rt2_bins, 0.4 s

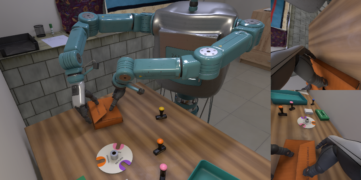R 589 -227 860, -35 19 -92, 89 36 -27, 55, tips 18 -1 125, 15 94 125, 6 44 74. L 491 -194 852, 35 -32 -88, 87 46 18, 54, tips 15 0 124, 15 -93 125, 6 -44 74. Base. Camera 1013 247 1339, -72 -45 -53, -51 86 -3

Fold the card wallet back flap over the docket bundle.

0 129 127 127 130 124 131 117 126 128 128 128 128 128 128 128 128 128 128 128 128 128 128 153 128 128 128 128 128 128 128 128 128 128 128 128
